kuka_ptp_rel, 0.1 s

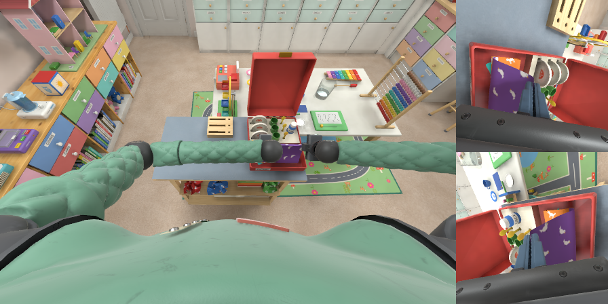R joints 62 72 -110 126 6 -53 3, 577 -377 923, 62 -1 -78, -78 1 -62, 2. L joints 43 14 -88 110 5 -95 -2, 577 -164 924, 62 -1 -79, 79 -1 62, 2. Torso joints 910. Base. Head 0 60. Camera 128 -6 1652, 49 0 -87, 0 -100 0

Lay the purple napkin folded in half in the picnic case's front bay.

R: PTP_REL {A1 -0.21, A2 -0.47, A3 0.11, A4 -0.80, A5 -0.04, A6 0.34, A7 0.12}
R: GRIP(2.0)
L: PTP_REL {A1 -0.03, A2 0.00, A3 0.04, A4 -0.71, A5 -0.02, A6 0.70, A7 -0.10}
L: GRIP(0.0)
